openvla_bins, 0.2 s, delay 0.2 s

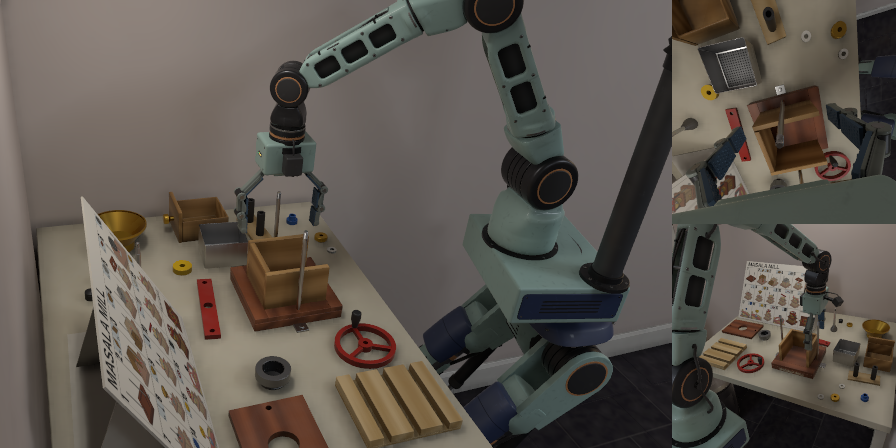R -109 2 1293, -12 86 49, 92 -10 39, 131. Camera 783, 11 -86 -50

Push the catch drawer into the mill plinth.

130 99 112 128 128 128 242
